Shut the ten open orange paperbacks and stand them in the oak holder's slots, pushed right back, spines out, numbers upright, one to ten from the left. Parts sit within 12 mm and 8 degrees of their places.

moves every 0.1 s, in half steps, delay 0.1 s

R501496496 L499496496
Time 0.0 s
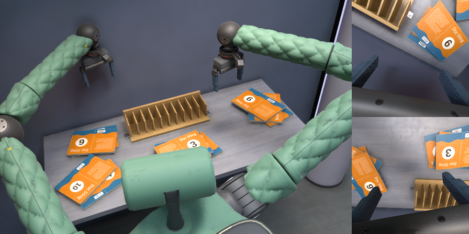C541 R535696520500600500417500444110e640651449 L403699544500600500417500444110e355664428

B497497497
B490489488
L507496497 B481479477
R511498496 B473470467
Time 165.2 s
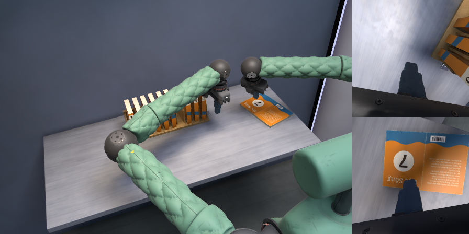C541 R577745559521595525575501434000e685692516 L530743534496600498450500587000e436703449

R610508538481526519500e583538469 L624514533502496501500
R608506537485526520500e579534466 L624514533502496501500
R600506535485524518500e571534467 L617514530500496500500
R576502526488520515500e543524479 L588508522500496500500
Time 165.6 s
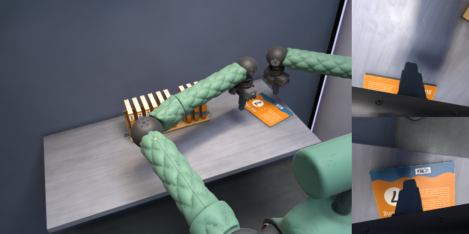C541 R601747568510599508561500420000e706699508 L557746541495600497447500585000e457704465

R545500516495512509500 L555506513
R517498506499506504500 L521502505
R504496499 L504498499
L499496497
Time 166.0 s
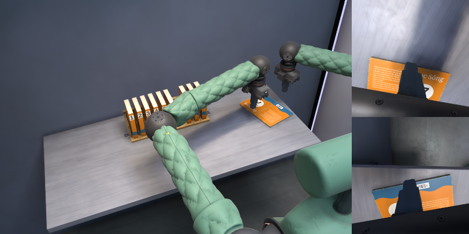C541 R610748572504600503554501416000e715702503 L568748544495600497446500584000e469704471

hold
hold
hold
R496496499 L497498497
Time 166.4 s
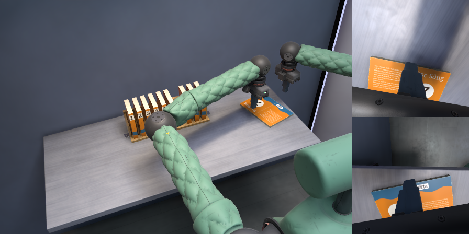C541 R611748572504600503554501416000e715702503 L568748544495600497446500584000e469704471

R492496497 L495498496
hold
hold
hold
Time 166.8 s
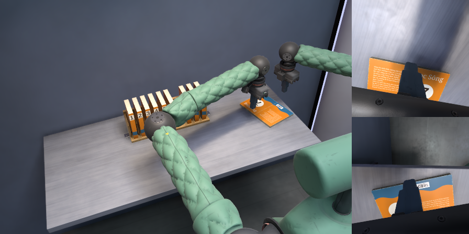C541 R610748572504600503554501416000e715702503 L568748544495600497446500584000e469704471

R496514494 L503514499
R493532491498500499500 L506532500500498500500
R493548491 L508548503
R494552494 L507552505
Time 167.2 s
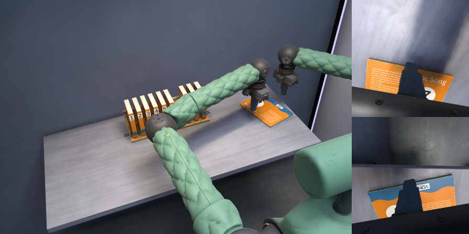C541 R609753571505600503554500416000e714704504 L569753545495600497446500584000e469707471

R496550494e491522507 L504550499
R498542495e494516504 L501542498
R498528495 L499526497e506522506
R498516495 L501518498e508514507
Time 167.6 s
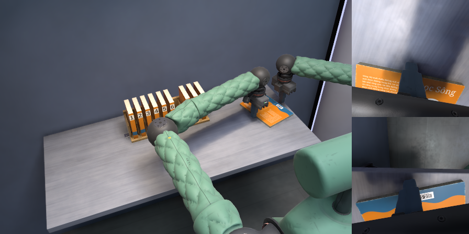C541 R608764570505600503554500416000e714707504 L569764545495600497445500584000e470713472

R493504495 L506504502
R490500492 L508502503
R490496492 L508498503
R492494493 L506496502
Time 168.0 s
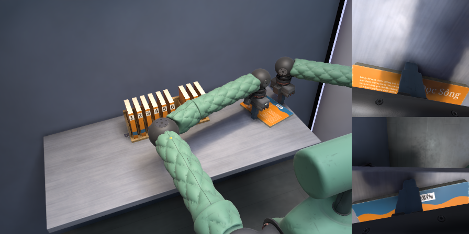C541 R607766569505600503554500416000e714708504 L571766546495600497446500584000e471713473

R494488494 L504486501
R494476494 L504474501
R494458494 L504458499
R494444494499498502500 L504444499
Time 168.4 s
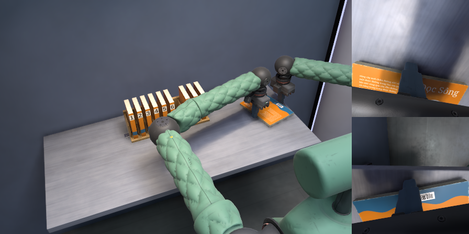C541 R607763569505600503554500416000e714707504 L571763546495600497445500584000e472713473

R494434494 L504434499
R494432494 L504434499
R493438495e485480507 L504438499e515476505
R493448495 L503446499e513478505
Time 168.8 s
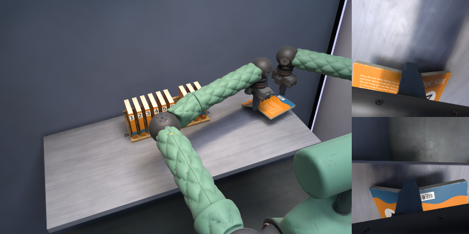C541 R607751569505600503554500416000e714704504 L571751546495600497445500584000e472707473

R493460495 L503460499e511486504
R496474494 L503474497
R495484496 L504484499
hold
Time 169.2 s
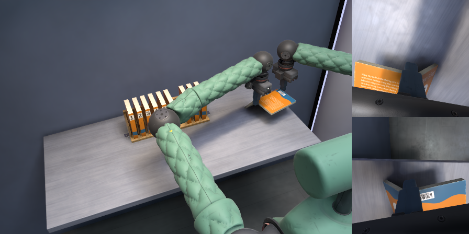C541 R607744569505600503554500416000e713700504 L571744546495600497446500584000e473702473

L503494499
hold
L501496496
R502496501 L494496494
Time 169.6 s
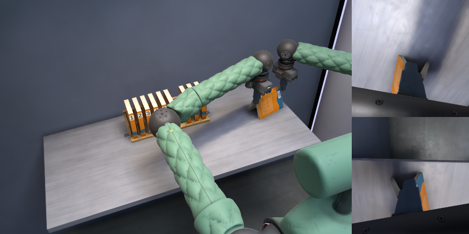C541 R607744569505600503554500416000e713700504 L571744546495600497445500584000e473702473

R509492505 L486496491501500498540
R511474506 L484496499501500498540
R506454502 L487496508500500500540
R503448499 L489496513500500500540
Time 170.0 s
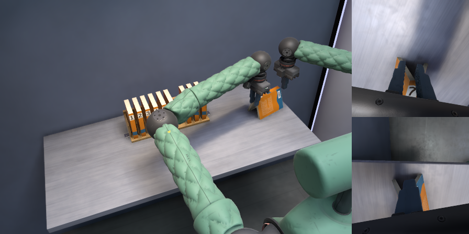C541 R609741571504600502554500416000e714699504 L569744546496600497446500584030e471702472

R503456499 L490496509500500500539
R500472500 L494498506
hold
R499496497 L499496497
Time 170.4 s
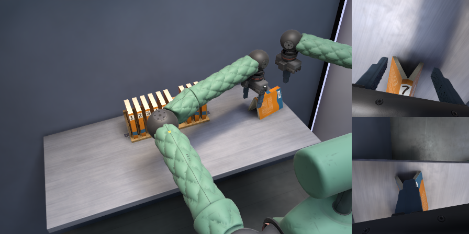C541 R609734571504600503554500416000e713697504 L567744549495600497445500584079e471703472

hold
hold
hold
R499496496
hold
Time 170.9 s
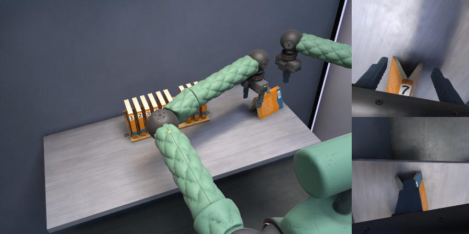C541 R609734571504600503554500416000e713697504 L567744549495600497445500584079e471702472

hold
hold
R503490497500504500500 L518504510509500486500
R506484496499508502500 L535512521517500474500
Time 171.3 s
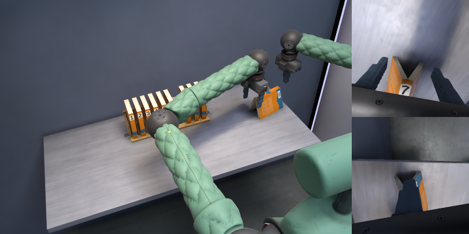C541 R609734571504600503554500416000e713697504 L567744549495600497445500584079e471702472

R512474496499516502500 L541514527519500471500
R518466496499522504500 L540512525518502472460e499546502
R521462495499524504500e506490494 L527506514513502481460
R522464493499524504500 L509500503507500492460
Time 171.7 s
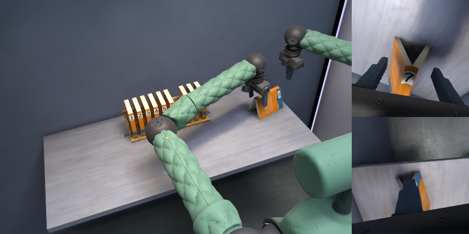C541 R613729570502600501543500410000e715696502 L576747554516598510446500584079e469711471

R515470494499518504500 L501496498503500499460
R508480496499510504500 L499496497500500500463
R503490497499506502500
hold
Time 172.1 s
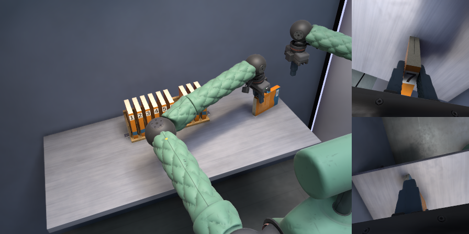C541 R616723570500600500532500405000e718694500 L577747555518598512446500584020e468712471

hold
hold
R499496497 L499500497500500500494
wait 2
L499490497
L498478495500502500500
L484460486500514500500
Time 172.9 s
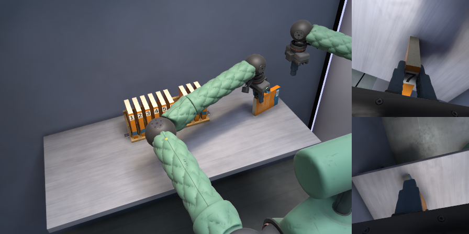C541 R616724570500600500532500405000e718694500 L577746555518598511446500584020e468712471

L465450473500530500500
L437448457503552499500
L415458441501568498500e438504466
L402464434500578500500e433504460
